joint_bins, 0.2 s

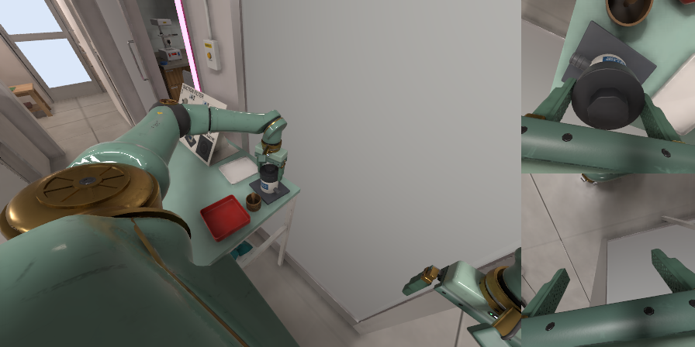R joints 93 34 -96 116 -126 102 -130, 395 -115 166, 0 0 -100, 0 100 0, 110. L joints 80 64 -91 87 -123 91 -170, 474 429 95, 0 1 -100, -24 97 1, 82. Torso joints 387. Base. Head 49 43. Camera 104 62 579, 48 55 -68, 75 -66 0

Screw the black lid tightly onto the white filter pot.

128 128 128 128 128 128 128 255 128 128 128 129 128 127 129 215 128 128 128 128 128 128
